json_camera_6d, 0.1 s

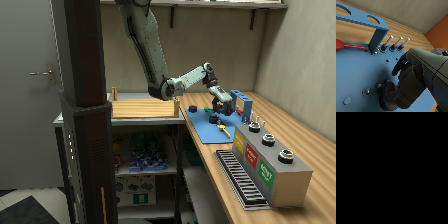R 298 18 1275, -2 93 36, 72 27 -64, 12, tips 22 35 128, 23 78 130, 8 53 89, -13 48 80. Base. Camera 533, 3 -93 -37
{"arm": {"position": [0.298, 0.018, 1.275], "rotation": [0.693, -0.246, 0.677, 0.720, 0.269, -0.640], "gripper": 0.012, "thumb": [0.022, 0.035, 0.128], "index": [0.023, 0.078, 0.130], "middle": [0.008, 0.053, 0.089], "ring": [-0.013, 0.048, 0.080]}, "base": [0.000, 0.000, 0.000]}

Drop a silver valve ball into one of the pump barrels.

{"arm": {"position": [0.296, 0.018, 1.291], "rotation": [0.691, -0.251, 0.677, 0.722, 0.275, -0.635], "gripper": 0.012, "thumb": [0.022, 0.035, 0.128], "index": [0.023, 0.078, 0.130], "middle": [0.008, 0.053, 0.089], "ring": [-0.013, 0.048, 0.080]}, "base": [0.000, 0.000, 0.000]}
